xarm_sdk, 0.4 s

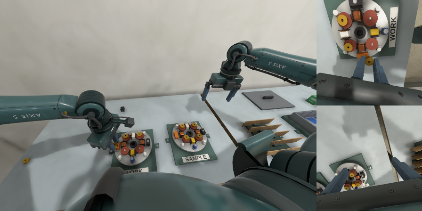R 380 -432 976, 1 1 -100, -36 -93 -1, 110. L 358 61 902, 0 1 -100, -86 52 0, 21. Base. Camera 107 -30 1296, 69 -26 -68, -35 -94 0
right.set_servo_cartesian([379.6, -431.6, 976.3, -179.3, -0.1, -21.3])
right.set_gripper_position(850)
left.set_servo_cartesian([358.1, 60.9, 902.4, 179.9, 0.3, -121.2])
left.set_gripper_position(160)
base.move(0.0, 0.0, 0.0)

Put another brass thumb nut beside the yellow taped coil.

right.set_servo_cartesian([379.3, -431.7, 976.4, -179.3, -0.1, -21.3])
left.set_servo_cartesian([339.6, 31.3, 889.7, 179.9, 0.2, -111.2])
left.set_gripper_position(130)
base.move(0.1, 0.1, 0.0)
